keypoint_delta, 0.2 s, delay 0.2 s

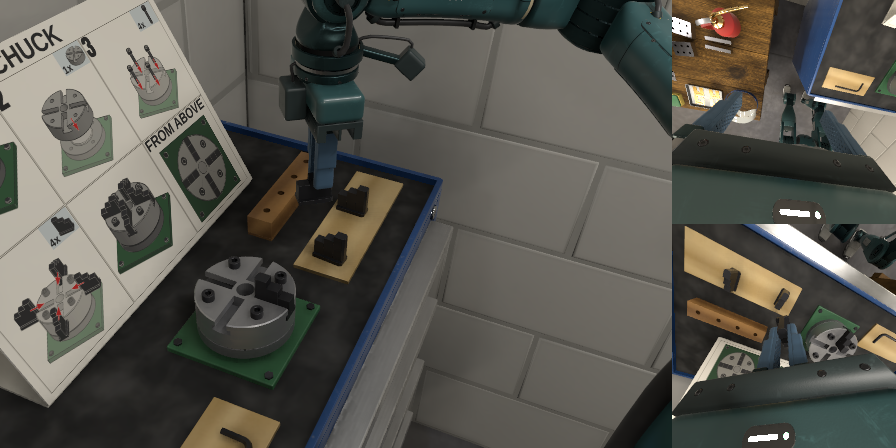R 7 415 608, 0 100 0, 29 0 -96, 12. L -169 266 89, 0 100 0, 38 0 92, 110. Base. Camera 552, 4 63 78, 100 -6 0

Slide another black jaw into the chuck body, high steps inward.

R453500411498499486505499516 L500500500
